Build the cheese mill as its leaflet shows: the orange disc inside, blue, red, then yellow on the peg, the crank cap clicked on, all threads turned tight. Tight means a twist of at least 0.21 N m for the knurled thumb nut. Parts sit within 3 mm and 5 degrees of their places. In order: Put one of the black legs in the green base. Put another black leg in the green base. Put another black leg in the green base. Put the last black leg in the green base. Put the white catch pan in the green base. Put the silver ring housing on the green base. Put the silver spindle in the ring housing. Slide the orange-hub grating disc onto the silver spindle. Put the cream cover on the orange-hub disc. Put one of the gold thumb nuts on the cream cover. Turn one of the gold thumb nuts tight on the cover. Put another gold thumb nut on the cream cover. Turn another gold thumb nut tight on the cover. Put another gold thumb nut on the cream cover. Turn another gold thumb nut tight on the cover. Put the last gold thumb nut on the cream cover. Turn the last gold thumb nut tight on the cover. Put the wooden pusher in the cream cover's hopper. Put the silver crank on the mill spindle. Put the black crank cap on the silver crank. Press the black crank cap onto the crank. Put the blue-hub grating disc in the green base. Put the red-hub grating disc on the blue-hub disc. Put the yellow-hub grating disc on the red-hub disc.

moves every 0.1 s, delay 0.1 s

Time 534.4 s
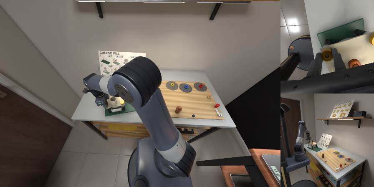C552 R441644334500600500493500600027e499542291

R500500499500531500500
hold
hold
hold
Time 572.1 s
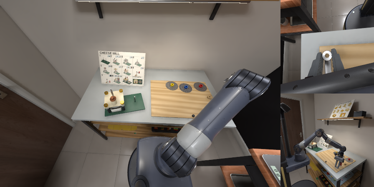C552 R651661328509586450401500483023e594564309

R499499499
hold
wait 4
R500500499
hold
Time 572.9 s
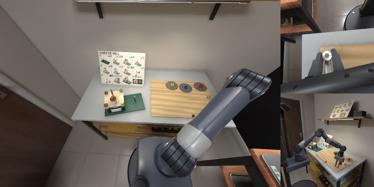C552 R651660328508586450401500483023e594563309

hold
hold
R489496501500501500500
R476493502500503500500
R462490504500505500500
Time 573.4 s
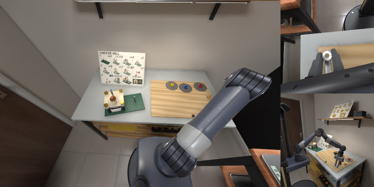C552 R648660328508586450401500484023e593563309

R451488506501507500500
R443485507501509500500
R439484507500510501500
R439485507500511501500
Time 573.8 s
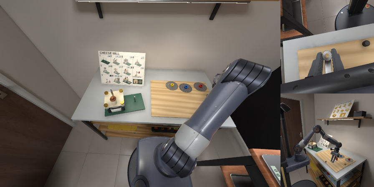C552 R623653331502586450400500497023e580551308

R438485507500512500500
R438484507500513501500
R437484508500513501500
R437484508500513501500
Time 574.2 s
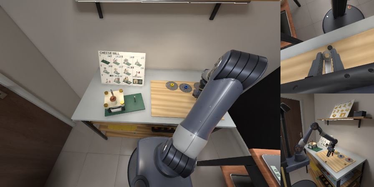C552 R599648333494586450401500513023e570545306

R438485507500514500500
R438485507500515501500
R438484508500515501500
R437484508501515501500
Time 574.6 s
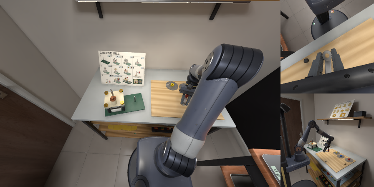C552 R569640337482586453407501536023e556538302

R437484508501515501500
R437484508500515501500
R439484508500515501500
R438484508500515501500
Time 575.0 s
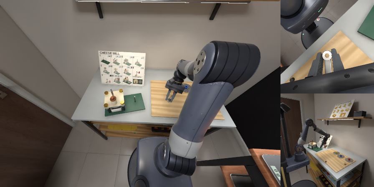C552 R544634340474586457415501553023e549535298

R439485507500515501500
R439485508500514501500
R439484508501514501500
R438484508501514500500
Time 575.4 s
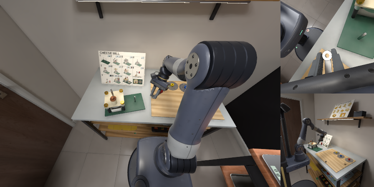C552 R518628342465586464429501570022e541532293

R437483508501513501500
R438484509500512501500
R440484509500512501500
R439484509500512501500
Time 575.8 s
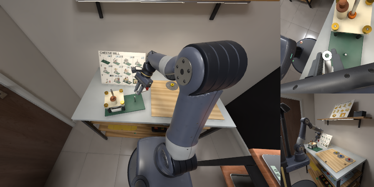C552 R490621345459587471443501582022e534531290

R439484508501511501500
R443485508501509501500
R451487507500507501500
R463490505500506501500
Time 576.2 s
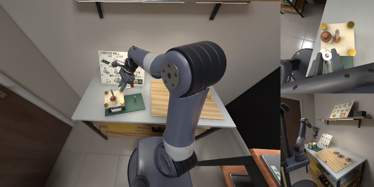C552 R463615349455586478457501590022e525533291

R476493503
R489496502
R498498501500501500500
hold
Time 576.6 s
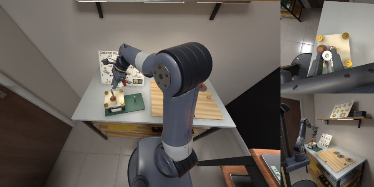C552 R456613349454586479460501592022e522534292

hold
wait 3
R503499500
hold
hold
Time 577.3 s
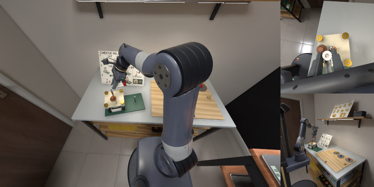C552 R456613350454586480460501592022e523534292

hold
R493497500
R485497501
R485504501
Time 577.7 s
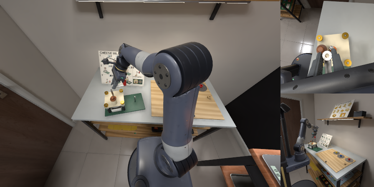C552 R454612350454586480460501592022e521535293

R490511501
R496512500
R500510500
R501509499
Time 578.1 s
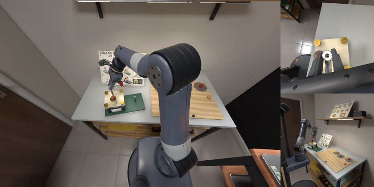C552 R450616350454586479460501592022e519536295

R501508499
R501504499
hold
hold
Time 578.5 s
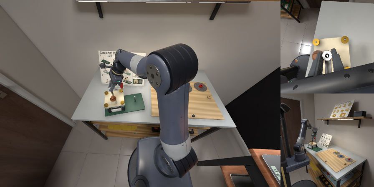C552 R450620350454586479460501592022e518536296

R502504500
R502508500
hold
R501501499
